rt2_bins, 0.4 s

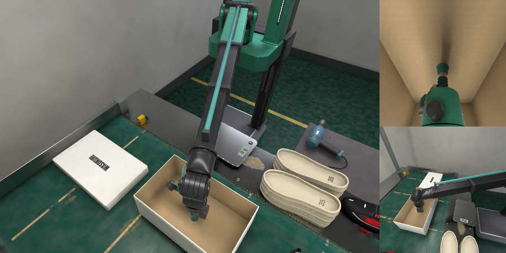R 910 359 799, 0 0 -100, -97 -23 0, 0. Camera 1179 543 1547, -56 -42 -71, -60 80 0

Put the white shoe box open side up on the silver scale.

0 91 98 167 128 128 128 255
